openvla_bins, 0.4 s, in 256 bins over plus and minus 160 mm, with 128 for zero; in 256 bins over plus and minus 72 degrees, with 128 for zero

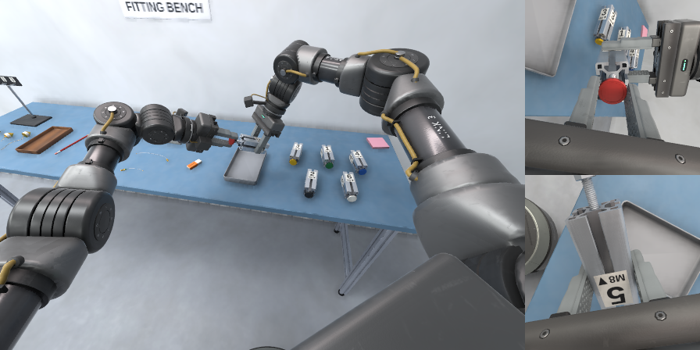R -24 -99 710, -43 73 53, -45 -68 58, 40. L -97 -108 643, 75 6 65, 59 -51 -62, 29. Camera 1397, 0 -72 -69

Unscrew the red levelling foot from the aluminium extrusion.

128 128 128 128 128 128 1 128 128 128 145 130 144 92
